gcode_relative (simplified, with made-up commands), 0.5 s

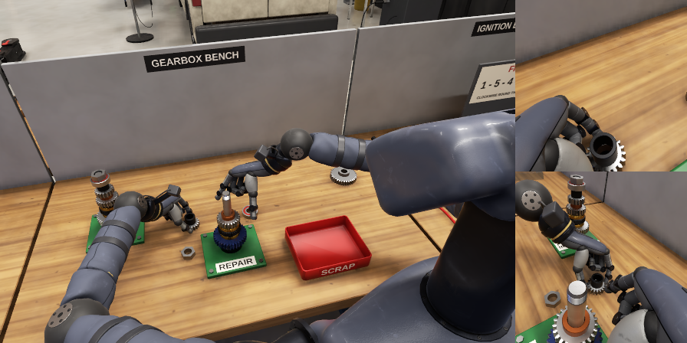R 567 81 973, -24 40 -88, 86 50 0, 71, tips 15 -12 123, 15 105 124, 6 44 74, -10 40 66, -21 39 59. L 673 189 856, -14 -45 -88, -96 29 0, 26, tips 15 -19 124, 15 -74 125, 7 -45 62, -10 -43 56, -22 -42 51. Camera -64 255 1572, 75 -28 -61, -37 -93 -2

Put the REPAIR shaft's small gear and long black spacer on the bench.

T1 G91 G1 X-12.9 Y20.6 Z-20.2 A0.0 B0.0 C0.0 S36.8
T1 M100 (thumb) 0.1 23.2 1.4
T1 M100 (index) 0.4 -24.7 0.5
T2 G91 G1 X0.3 Y0.0 Z-1.9 A0.0 B0.0 C0.0 S32.7
T2 M100 (thumb) -0.4 20.0 3.1
T2 M100 (index) -2.0 -20.8 3.3
